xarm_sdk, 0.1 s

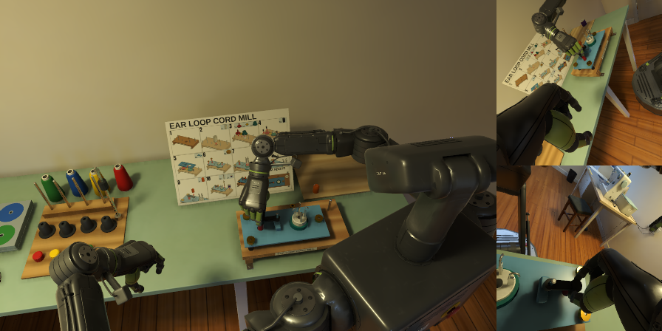R 418 85 888, -6 0 -100, -69 72 4, 8, tips 17 30 124, 17 62 125, 6 45 63, -10 43 56, -22 42 50. L 332 432 996, -1 -1 -100, -40 92 0, 25, tips 15 -19 125, 15 -74 125, 7 -44 74, -10 -40 66, -21 -39 60. Base. Camera -144 405 1770, 63 -32 -71, -48 -88 -3
right.set_servo_cartesian([417.8, 84.7, 888.1, 177.6, -2.2, -136.0])
right.set_gripper_position(70)
right.move_thumb(17.1, 30.4, 123.9)
right.move_index(17.0, 61.6, 125.4)
right.move_middle(6.5, 45.1, 62.6)
right.move_ring(-9.8, 42.9, 55.5)
right.move_little(-21.8, 41.6, 50.5)
left.set_servo_cartesian([331.6, 431.9, 995.9, -179.9, -0.6, -156.3])
left.set_gripper_position(223)
left.move_thumb(15.1, -18.9, 124.5)
left.move_index(15.2, -74.1, 125.2)
left.move_middle(6.6, -44.0, 74.2)
left.move_ring(-10.0, -40.5, 65.9)
left.move_little(-21.1, -39.2, 59.8)
base.move(0.0, 0.0, 0.0)

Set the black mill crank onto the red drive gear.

right.set_servo_cartesian([418.0, 85.0, 880.8, 177.6, -2.2, -136.0])
right.set_gripper_position(0)
right.move_thumb(18.5, 50.4, 116.9)
right.move_index(18.9, 41.3, 118.0)
right.move_middle(6.5, 44.6, 63.0)
right.move_ring(-10.0, 42.3, 56.0)
right.move_little(-21.4, 41.6, 50.5)
left.set_servo_cartesian([331.8, 432.0, 995.9, -179.9, -0.6, -156.3])
left.set_gripper_position(218)
left.move_thumb(15.4, -19.3, 124.2)
left.move_middle(6.6, -44.0, 74.3)
left.move_ring(-10.1, -40.4, 65.1)
left.move_little(-21.6, -39.1, 59.4)
base.move(0.0, 0.1, 0.0)
